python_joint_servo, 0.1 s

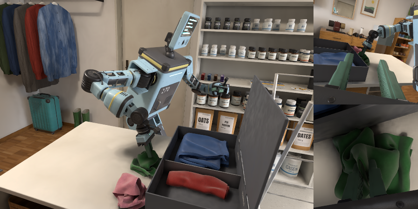R joints 87 107 -90 121 -98 48 2, 330 -516 872, 30 7 -95, 25 -97 1, 11. L joints 31 50 -9 115 -34 65 -75, 387 192 1063, -3 -99 14, -100 4 1, 40. Torso joints 438. Base. Camera 848 -1234 1467, -53 77 -35, 82 58 4
right.servo_j([1.524, 1.862, -1.567, 2.118, -1.707, 0.832, 0.034])
right.gripper.move(0.011)
left.servo_j([0.541, 0.880, -0.155, 2.006, -0.601, 1.137, -1.312])
left.gripper.move(0.040)
torso.move(0.438)
base.move(0.000, 0.000, 0.000)

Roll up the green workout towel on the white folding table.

right.servo_j([1.533, 1.884, -1.531, 2.135, -1.678, 0.871, 0.020])
right.gripper.move(0.006)
left.servo_j([0.539, 0.880, -0.154, 2.007, -0.601, 1.137, -1.312])
